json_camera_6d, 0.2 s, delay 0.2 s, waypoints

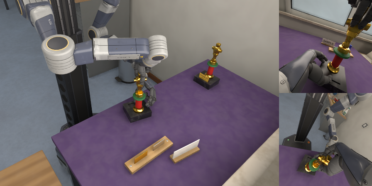R 3 -60 926, -5 76 65, -26 -64 72, 26, tips 15 26 124, 23 67 126, 6 66 125, -10 40 66, -22 39 59. L 11 45 1063, -36 91 -22, -88 -25 41, 52, tips 15 -13 124, 24 -80 126, 6 -80 125, -10 -40 66, -21 -39 60. Base. Camera 774, 5 -76 -65
{"right": {"position": [0.003, -0.060, 0.926], "rotation": [-0.965, 0.133, -0.226, -0.257, -0.641, 0.724], "gripper": 0.026, "thumb": [0.015, 0.026, 0.124], "index": [0.023, 0.067, 0.126], "middle": [0.006, 0.066, 0.125], "ring": [-0.010, 0.040, 0.066], "little": [-0.022, 0.039, 0.059]}, "left": {"position": [0.011, 0.045, 1.063], "rotation": [-0.318, -0.338, -0.886, -0.879, -0.246, 0.410], "gripper": 0.052, "thumb": [0.015, -0.013, 0.124], "index": [0.024, -0.080, 0.126], "middle": [0.006, -0.080, 0.125], "ring": [-0.010, -0.040, 0.066], "little": [-0.021, -0.039, 0.060]}, "base": [0.000, 0.000, 0.000]}

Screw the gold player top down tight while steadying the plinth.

{"right": {"position": [0.004, -0.060, 0.926], "rotation": [-0.999, -0.019, -0.051, -0.026, -0.649, 0.760], "gripper": 0.008, "thumb": [0.016, 0.041, 0.120], "index": [0.023, 0.058, 0.124], "middle": [0.006, 0.057, 0.122], "ring": [-0.010, 0.041, 0.064], "little": [-0.021, 0.039, 0.057]}, "left": {"position": [0.010, 0.045, 1.063], "rotation": [-0.320, -0.337, -0.885, -0.878, -0.245, 0.411], "gripper": 0.053, "thumb": [0.012, -0.012, 0.125], "index": [0.024, -0.080, 0.126], "middle": [0.006, -0.080, 0.126], "ring": [-0.010, -0.040, 0.067], "little": [-0.021, -0.039, 0.059]}, "base": [0.000, 0.000, 0.000]}
